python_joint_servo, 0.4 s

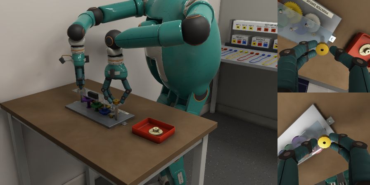R joints 91 21 -77 68 84 -83 167, 506 26 100, -1 0 -100, -20 -98 1, 25, tips 0 -22 145, 12 19 146, -12 21 146. L joints 68 72 -65 113 -98 81 -165, 416 270 101, -1 0 -100, -76 65 1, 26, tips 0 21 145, 12 -21 147, -12 -23 146. Torso joints 472. Base. Camera 742 1223 506, -38 -86 -35, -92 40 0
right.servo_j([1.593, 0.375, -1.336, 1.192, 1.470, -1.455, 2.912])
right.gripper.move(0.025)
right.move_thumb(0.000, -0.022, 0.145)
right.move_index(0.012, 0.019, 0.146)
right.move_middle(-0.012, 0.021, 0.146)
left.servo_j([1.178, 1.257, -1.127, 1.972, -1.714, 1.417, -2.874])
left.gripper.move(0.026)
left.move_thumb(0.000, 0.021, 0.145)
left.move_index(0.012, -0.021, 0.147)
left.move_middle(-0.012, -0.023, 0.146)
torso.move(0.472)
base.move(0.000, 0.000, 0.000)

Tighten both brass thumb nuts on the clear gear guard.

right.servo_j([1.593, 0.375, -1.336, 1.192, 1.469, -1.454, 2.911])
right.gripper.move(0.035)
right.move_thumb(0.000, -0.027, 0.145)
right.move_index(0.012, 0.026, 0.146)
right.move_middle(-0.012, 0.026, 0.146)
left.servo_j([1.179, 1.256, -1.127, 1.970, -1.714, 1.417, -2.875])
left.gripper.move(0.034)
left.move_thumb(0.000, 0.026, 0.145)
left.move_index(0.012, -0.025, 0.147)
left.move_middle(-0.012, -0.026, 0.146)
